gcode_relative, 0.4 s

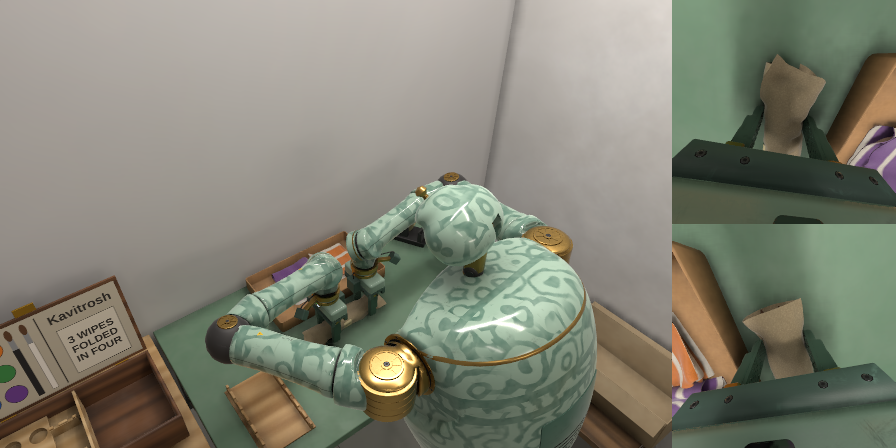R 446 -16 15, -1 0 -100, -100 9 1, 54. L 445 110 15, 0 -1 -100, 100 -9 0, 55. Base. Camera -262 641 1087, 60 -49 -64, -65 -76 -4

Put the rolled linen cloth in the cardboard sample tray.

T1 G91 G1 X0.3 Y0.2 Z0.0 A-0.1 B-0.4 C0.0 S51.1
